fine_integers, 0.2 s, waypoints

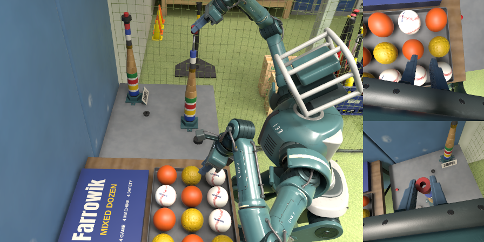R 483 -277 516, 70 9 -71, 13 -99 0, 25. L 345 249 294, 42 -6 -91, -13 -99 0, 24. Base. Camera 305 870 1030, 14 -74 -66, -98 -21 2
48274,-27741,51601,-28510,-1875,-11736,2529,34472,24894,29443,30343,-2009,6671,2448,0,0,0

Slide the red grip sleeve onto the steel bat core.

48250,-27698,51116,-28509,-1873,-11737,131,34477,24896,29440,30344,-2008,6669,2448,-20,-8,-1
